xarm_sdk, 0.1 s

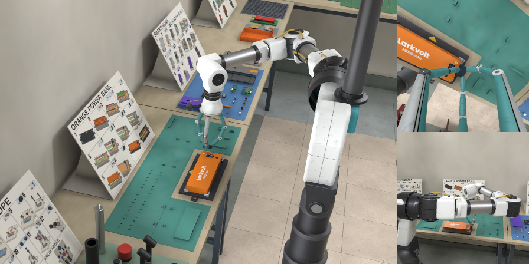R 424 -309 62, 1 0 -100, 1 -100 0, 20, tips 0 -16 198, 14 8 198, -16 9 198. Base. Camera 65 1356 1227, 20 -81 -55, -96 -27 6
arm.set_servo_cartesian([424.2, -308.9, 62.1, 179.9, -0.3, 0.6])
arm.set_gripper_position(99)
arm.move_thumb(0.0, -15.6, 198.0)
arm.move_index(13.9, 8.4, 198.4)
arm.move_middle(-15.7, 8.9, 198.5)
base.move(0.0, 0.0, 0.0)

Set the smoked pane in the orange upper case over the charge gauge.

arm.set_servo_cartesian([407.3, -283.5, 58.8, 180.1, 0.1, 0.5])
arm.set_gripper_position(27)
arm.move_thumb(0.0, -9.1, 196.2)
arm.move_index(4.0, 1.9, 194.5)
arm.move_middle(-4.7, 2.6, 194.5)
base.move(0.0, -0.1, 0.0)
